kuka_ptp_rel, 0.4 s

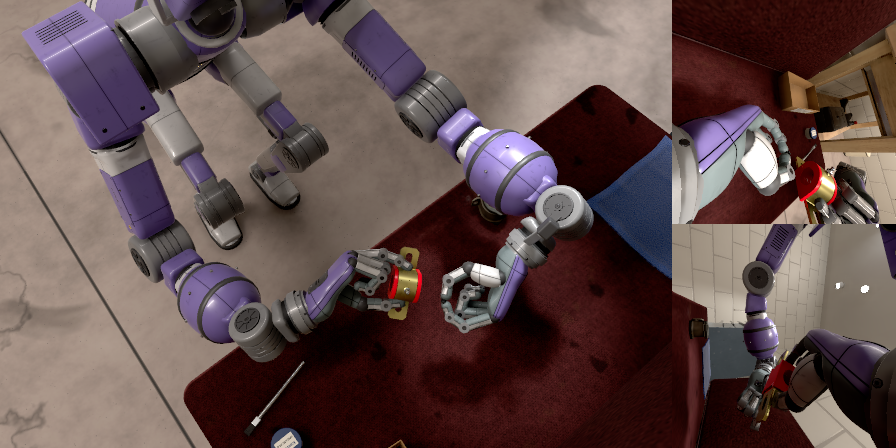R joints 68 12 -9 97 -73 59 59, 637 -1 166, 70 69 -17, -48 63 61, 24, tips 15 21 124, 16 75 125, 6 45 63, -10 43 56. L joints 105 10 -13 47 78 -95 36, 688 31 143, -57 -80 -18, -72 39 57, 0, tips 19 -36 106, 21 -53 108, 7 -45 62, -10 -44 55. Torso joints 53. Camera 859 -233 986, -39 24 -89, 61 79 -6

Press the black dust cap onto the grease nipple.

R: PTP_REL {A1 0.27, A2 1.37, A3 -2.11, A4 -0.29, A5 2.01, A6 -3.39, A7 -4.24}
R: GRIP(8.9)
L: PTP_REL {A1 -0.99, A2 2.61, A3 -4.35, A4 1.33, A5 8.93, A6 1.88, A7 5.40}
L: GRIP(0.3)
